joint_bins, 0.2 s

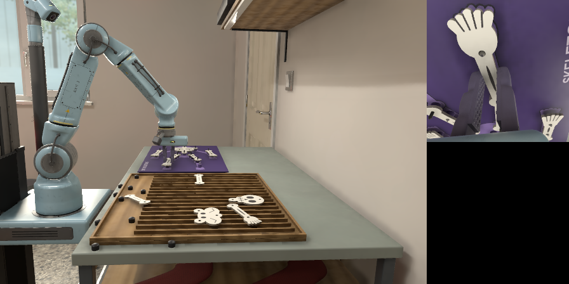R joints -8 13 10 126 -16 48 -78, 415 105 893, 0 0 -100, -100 8 0, 15. Torso joints 405. Base. Camera 495 -1087 1173, 8 98 -18, 100 -7 2

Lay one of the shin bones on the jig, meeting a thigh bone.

129 128 128 128 129 128 127 117 128 128 128 128
